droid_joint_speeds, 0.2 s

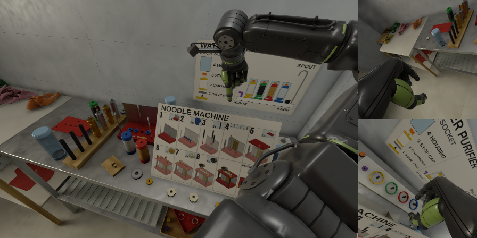R joints 24 116 -11 117 87 -100 74, 289 -511 1131, -29 1 -96, 44 -89 -15, 20, tips 15 22 124, 15 72 126, 6 44 74, -10 40 66, -22 39 60. L joints 134 68 -103 119 93 -79 43, 422 257 1178, 1 0 -100, -98 17 -1, 19, tips 15 -23 125, 15 -70 125, 6 -43 75, -10 -40 66, -22 -39 59. Torso joints 429. Base. Head -44 40. Camera 82 -60 1408, 55 -54 -64, -70 -72 0

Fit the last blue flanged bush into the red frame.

[0.09, 0.16, -0.24, 0.04, 0.06, 0.07, 0.07, 0.79, 0.000, 0.000, 0.000, 0.000, 0.000, 0.000, 0.000, 0.000, 0.000, 0.000, 0.000, 0.000, 0.000, 0.000, 0.000, 0.00, 0.01, 0.00, 0.01, -0.01, 0.00, 0.00, 0.80, 0.000, 0.000, 0.000, 0.000, 0.000, 0.000, 0.000, 0.000, 0.000, 0.000, 0.000, 0.000, 0.000, 0.000, 0.000, 0.003, 0.000, 0.000, 0.00, 0.00, 0.00]
